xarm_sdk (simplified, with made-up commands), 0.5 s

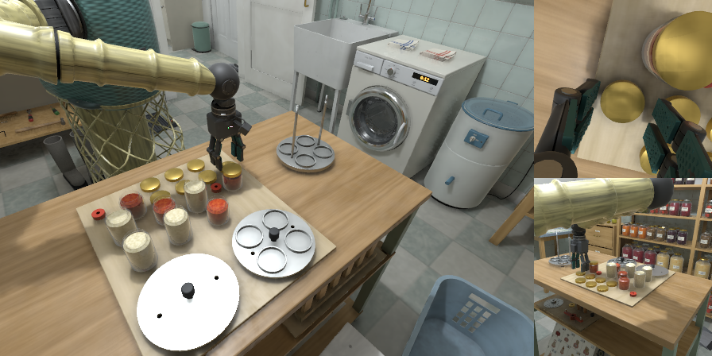R 698 -118 52, 0 0 -100, -28 -96 0, 60. Base. Camera 1171 -624 565, -41 64 -65, 82 57 3
arm.set_servo_cartesian([698.2, -118.3, 52.5, 179.9, 0.0, -16.2])
arm.set_gripper_position(458)
base.move(0.0, 0.0, 0.0)

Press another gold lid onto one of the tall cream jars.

arm.set_servo_cartesian([698.9, -117.9, 29.9, 179.9, 0.0, -16.2])
base.move(0.2, 0.0, 0.0)
